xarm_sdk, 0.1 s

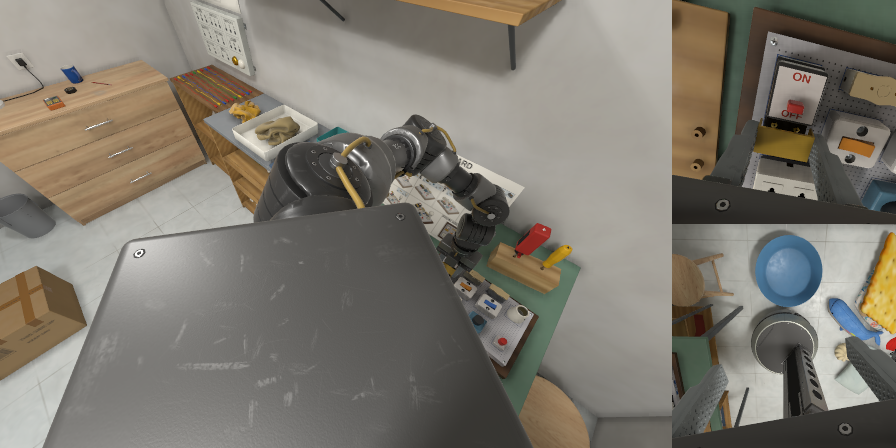R 309 -400 544, 0 0 -100, -64 -76 0, 110. L 486 398 86, 0 0 -100, 56 -83 0, 47. Base. Head 80 52. Camera 63 74 823, 11 60 -79, 98 -17 0
right.set_servo_cartesian([309.5, -399.9, 544.3, 179.9, 0.3, -40.1])
right.set_gripper_position(850)
left.set_servo_cartesian([485.6, 398.4, 86.0, 179.8, -0.1, 34.2])
left.set_gripper_position(363)
base.move(0.0, 0.0, 0.0)
head.move(79.9, 52.2)

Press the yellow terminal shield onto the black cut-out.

right.set_servo_cartesian([309.6, -399.9, 544.3, 179.9, 0.3, -40.1])
left.set_servo_cartesian([488.9, 398.9, 84.8, 179.8, -0.1, 34.2])
left.set_gripper_position(287)
base.move(0.0, 0.1, 0.0)
